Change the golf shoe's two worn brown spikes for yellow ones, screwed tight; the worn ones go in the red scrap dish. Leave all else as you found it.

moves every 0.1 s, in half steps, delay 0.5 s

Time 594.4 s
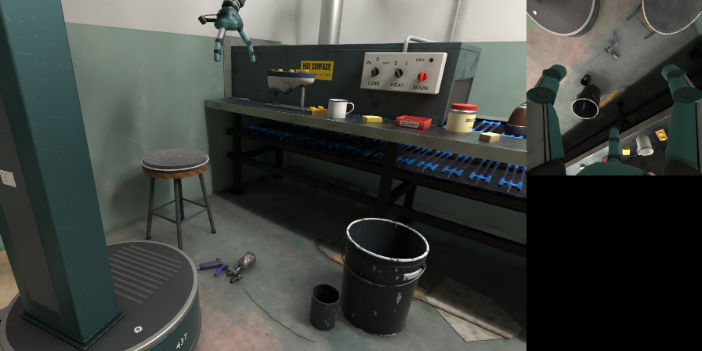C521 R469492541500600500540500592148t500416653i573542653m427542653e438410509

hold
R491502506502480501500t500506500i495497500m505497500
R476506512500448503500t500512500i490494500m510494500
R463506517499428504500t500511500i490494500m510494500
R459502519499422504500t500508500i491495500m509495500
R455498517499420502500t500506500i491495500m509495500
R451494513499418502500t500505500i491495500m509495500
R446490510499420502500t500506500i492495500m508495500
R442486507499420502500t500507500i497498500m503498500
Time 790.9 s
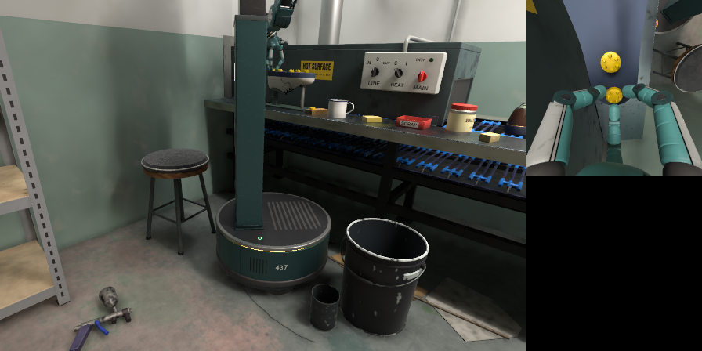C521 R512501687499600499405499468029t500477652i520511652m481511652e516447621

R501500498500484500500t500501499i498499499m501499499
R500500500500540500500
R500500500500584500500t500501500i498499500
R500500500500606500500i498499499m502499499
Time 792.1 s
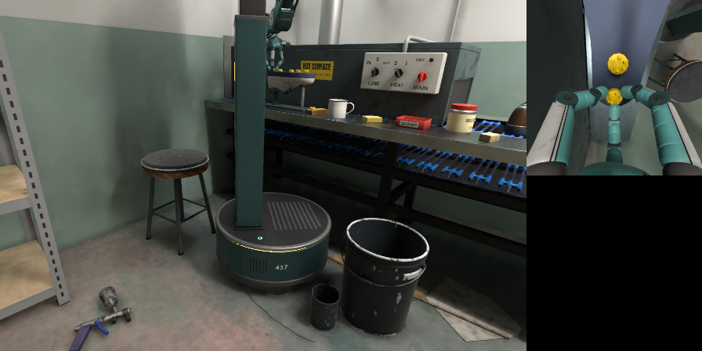C521 R513502687499600500405499470023t500481652i517510652m483510652e517451618

Rt500497500i503502500
R499498502500492500500t500497500
R499498502500454500500
R499498502500414500500
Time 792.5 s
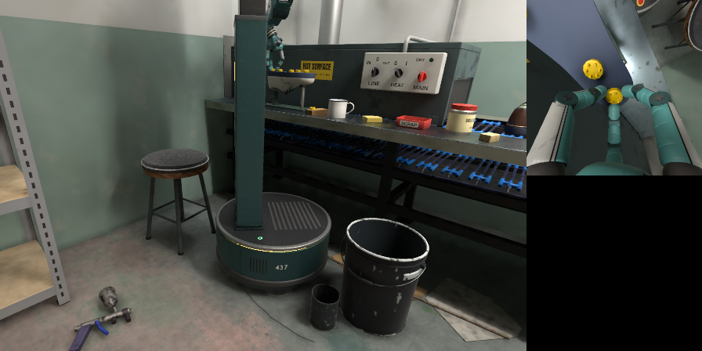C521 R513502687500600500404500528027t500478653i519511653m482511652e515437629

R501500498500396500500
R501498498502392501500t500501500
R502498497502390501500
R501500498501390498500t500503500i497498500m503498500
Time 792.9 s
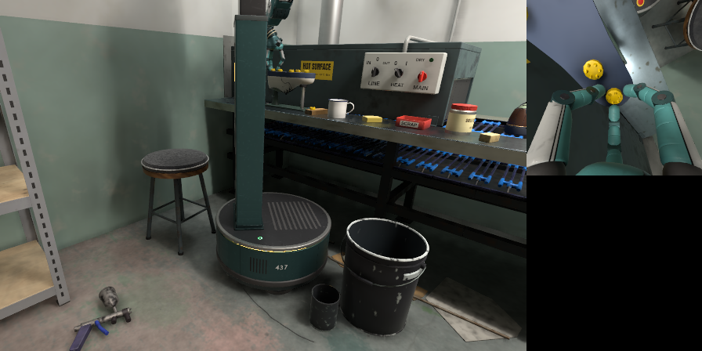C521 R513502687500600500403500523033t500475653i522512653m479512653e515437629

R501504498501392498500t500505500i495497500m504498500
R500504500502398501500t500501500i499499500m501499500
R502502501502436501500t500505498i495497497m506497497
R503500500500484500500t500508497i491495496m510494496
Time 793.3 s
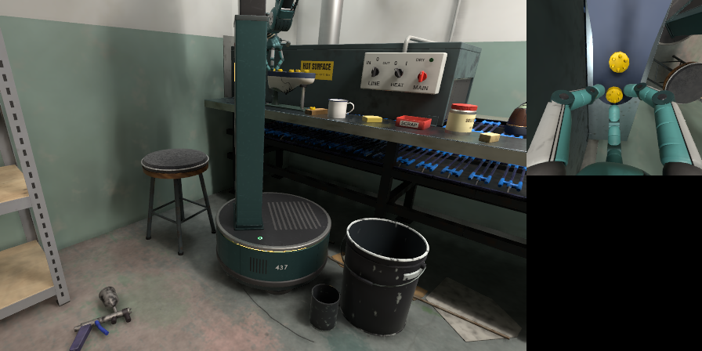C521 R513501687499600499414499449033t500475653i522513653m479512653e517450618

R501500498500542500500t500509497i489493495m511493495
R500500500500586500500t500506498i491495497m509495496
R500500500498606499500t500505498i494496497m507496497
R500500500498608499500i492496496m508495496
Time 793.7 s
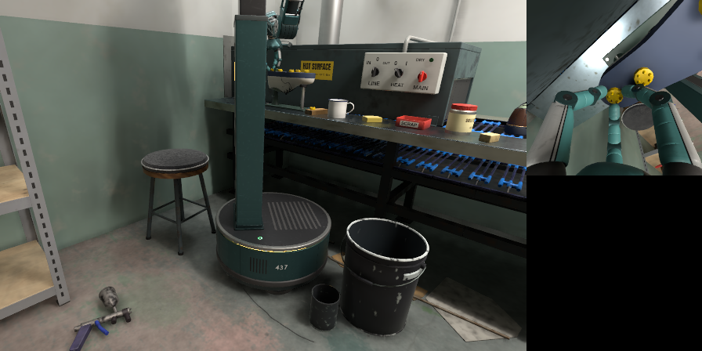C521 R513502687500600500471500404027t500478653i519511653m482511653e523459608

R500500500498610499500t500506497i491495496m509495496
R500500500500610500500t500505498i493496497m507496497
R500500500500608500500t500502499i498499499m502499499
R500498500498594499500t500499500i501500500m499500500
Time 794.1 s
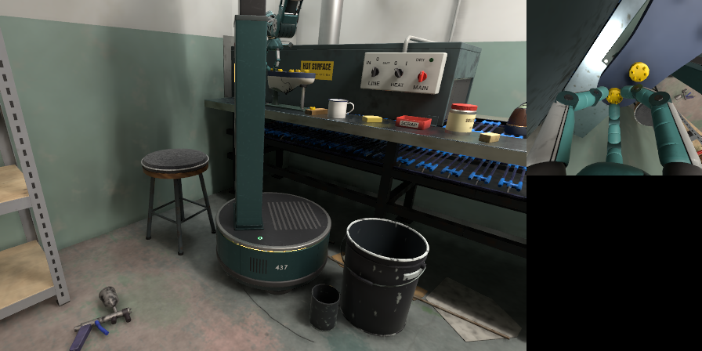C521 R513502687499600500438500421022t500481652i517510652m484510652e522458610

R500498500498520499500t500499500i501501500m499501500
R500498500500440500500t500498500i502501500m498501500
R500498497502398501500t500497500i502501500m498501500
R500496497502390501500i502501500m498501500
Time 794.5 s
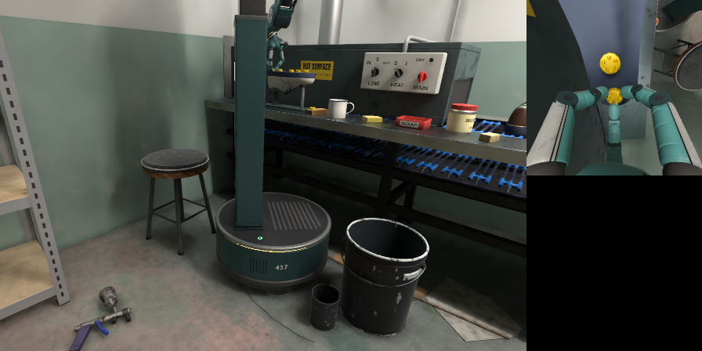C521 R513502687499600500401499490023t500481652i517510652m483510652e516447621

R501498498501390498500t500498500m498501500
R502502501501392498500t500502500i498499500m502499500
R502504501500392500500t500501500
R503504500502398501500t500504499i494497498m506496498
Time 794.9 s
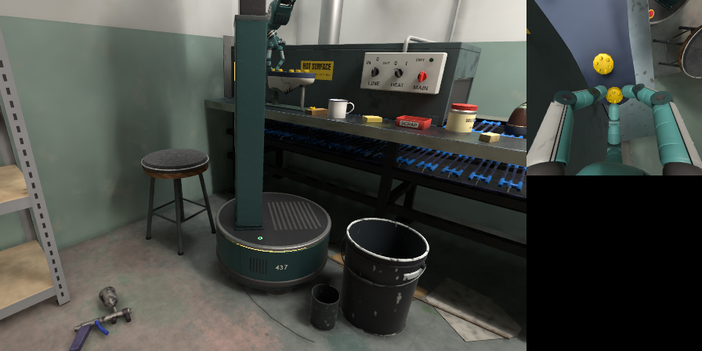C521 R513502687499600499401499487027t500478652i519511652m482511652e516444624

R501502498502436501500t500503500i498499500m501499500
R501500498502484501500t500502500i497498499m503499499
R500500500500540500500t500504498i493496497m507496497
R500502500498584499500t500507497i490494495m510494495
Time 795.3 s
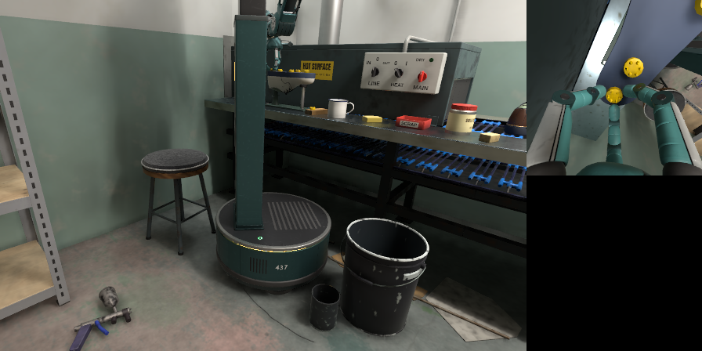C521 R513502687500600499440500420029t500477652i520511652m481511652e520456612

R500502500498606499500i491495496
R500500500500610500500
R500500500500610500500
R500500500498610499500t500504498i494497497m506496497
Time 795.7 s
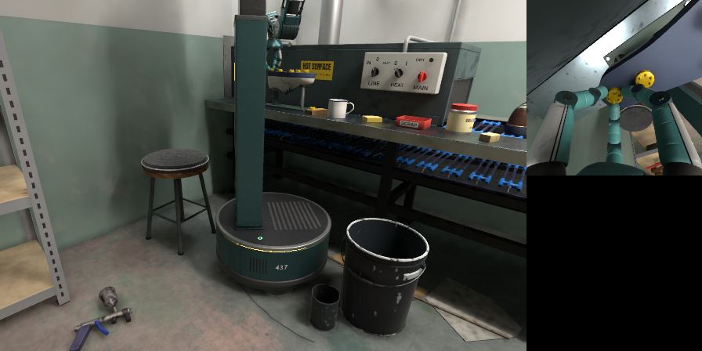C521 R513502687499600500470500405024t500479652i518510652m483510652e524460608

R499500502498610499500t500501499i498499499m502499499
R502500501498602499500t500499500i501500500m499500500
R503500500498564499500t500499500i501501500m499501500
R503500500500524500500t500498500i501501500m498501500
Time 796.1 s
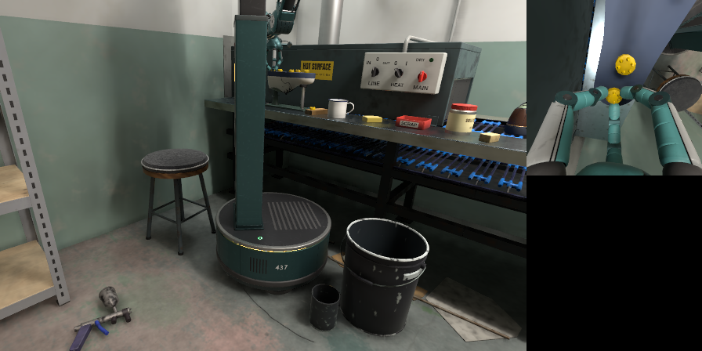C521 R513502687499600500418499443022t500480651i517510651m484509651e519453615

R500500500i501501500
Rt500499500
R500500500500490500500
R499500502500450500500
